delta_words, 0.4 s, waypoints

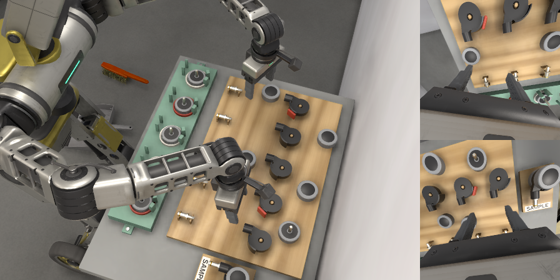R 63 1063 484, 15 99 -5, -30 0 -95, 65. L 131 1064 834, -1 100 0, -68 -1 -73, 75. Base. Camera 1174, 0 85 53, 100 0 0

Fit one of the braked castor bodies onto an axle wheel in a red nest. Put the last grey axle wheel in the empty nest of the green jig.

R right 72 down 9 near 13 tipnear 1 cw 1 tipright 3 L right 53 down 9 away 3 cw 5 B501500500
